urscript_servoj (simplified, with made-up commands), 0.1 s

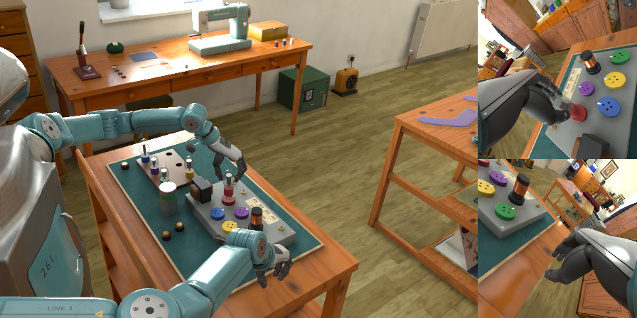R joints 79 2 -92 57 -115 47 -153, 581 60 104, 0 0 -100, 81 58 0, 32, tips 15 23 125, 21 70 126, 4 70 126. L joints 31 63 -22 97 62 -65 10, 499 424 151, 0 0 -100, -99 13 0, 31, tips 16 -24 124, 21 -70 126, 4 -69 125. Torso joints 472. Base. Camera 419 -603 915, 9 82 -56, 100 -9 3
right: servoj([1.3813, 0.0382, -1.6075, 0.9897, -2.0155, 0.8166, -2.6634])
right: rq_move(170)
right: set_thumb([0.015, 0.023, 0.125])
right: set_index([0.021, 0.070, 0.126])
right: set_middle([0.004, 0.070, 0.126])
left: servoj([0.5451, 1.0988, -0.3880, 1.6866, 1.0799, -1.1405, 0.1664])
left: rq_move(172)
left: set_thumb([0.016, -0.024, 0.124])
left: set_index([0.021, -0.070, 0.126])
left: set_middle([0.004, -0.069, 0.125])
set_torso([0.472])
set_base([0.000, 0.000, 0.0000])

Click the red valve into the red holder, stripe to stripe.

right: rq_move(169)
right: set_index([0.021, 0.071, 0.125])
right: set_middle([0.004, 0.070, 0.125])
left: servoj([0.5230, 1.0904, -0.3926, 1.6769, 1.0665, -1.1127, 0.1627])
left: rq_move(210)
left: set_thumb([0.018, -0.044, 0.119])
left: set_index([0.020, -0.054, 0.122])
left: set_middle([0.004, -0.064, 0.123])
